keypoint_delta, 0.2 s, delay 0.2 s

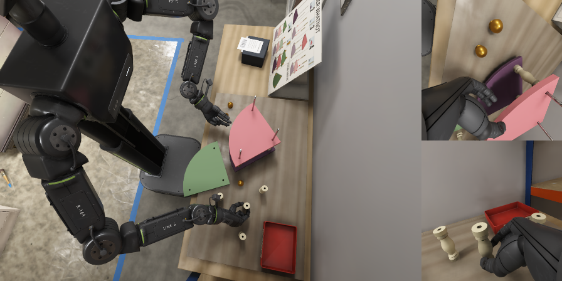R 58 877 36, 56 65 52, 68 0 -74, 9, tips 13 24 104, 13 52 105, 6 37 53, -9 35 47, -18 35 43. L 1 809 376, 80 -6 -60, -5 -100 4, 35, tips 13 -16 104, 20 -63 105, 6 -64 105, -8 -33 56, -17 -33 50. Base. Camera 941, -8 94 34, 100 8 0

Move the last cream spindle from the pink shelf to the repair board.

R500518499507498496495498509t500504499i501495499m500500500r500500500l500500500 L500500500500504500500495500t500500500i500500500m500501500r500500500l500500500 B500500500
